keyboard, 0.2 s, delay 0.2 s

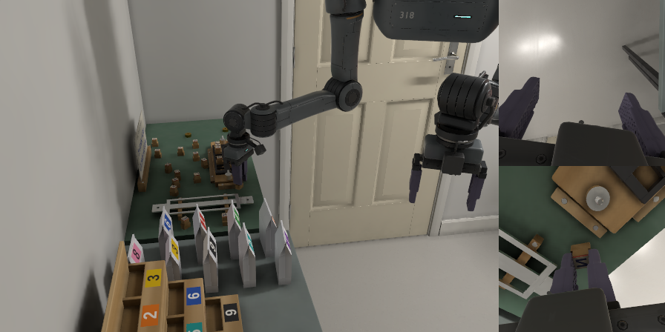R -46 720 1220, 0 100 0, 52 0 85, 17. L 360 482 726, 0 100 0, -95 0 30, 94. Base. Camera 773, -1 48 87, 100 2 0

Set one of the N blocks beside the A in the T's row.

R> a11 r18 w25 e6 x8
